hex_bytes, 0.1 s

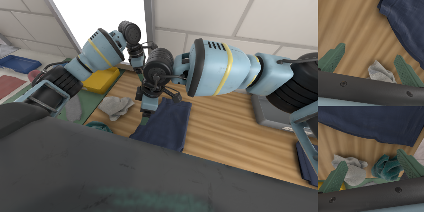R -58 362 229, -28 96 -1, -2 -2 -100, 97. L -79 380 466, 17 99 -2, -1 -2 -100, 96. Base. Head 15 55. Camera 1368, 0 82 57, 100 0 0

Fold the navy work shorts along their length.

8C778282B80384F83E2D485381986E7E686683E2D7800800800800800
